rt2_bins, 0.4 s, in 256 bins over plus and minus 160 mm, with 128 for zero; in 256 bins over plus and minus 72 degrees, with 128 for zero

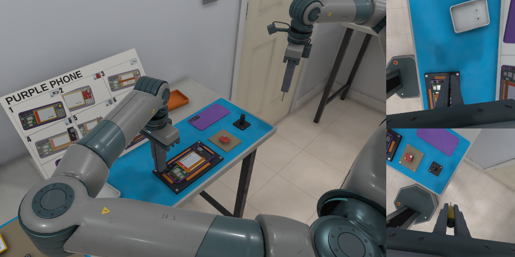R 460 -288 999, 0 0 -100, 36 -93 0, 14. L 558 201 898, 0 -1 -100, 100 7 0, 3. Base. Camera 83 537 1545, 53 -53 -66, -70 -71 0

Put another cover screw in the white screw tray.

0 128 128 128 128 128 128 255 159 200 127 128 128 135 244 128 128 128
